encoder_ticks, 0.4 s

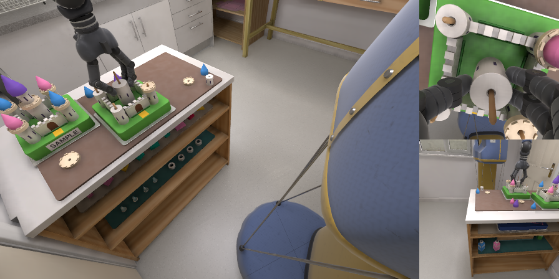R joints 105 19 -119 96 -66 12 -99, 783 -44 936, -1 -1 -100, -9 -100 1, 39, tips 0 -31 176, 15 29 178, -15 31 178. Torso joints 738. Camera 250 279 1305, 32 -52 -79, -89 -45 -6
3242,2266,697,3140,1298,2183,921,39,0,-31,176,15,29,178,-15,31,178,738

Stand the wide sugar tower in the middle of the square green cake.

3232,2266,694,3139,1305,2172,921,24,0,-21,173,15,21,176,-15,22,176,738
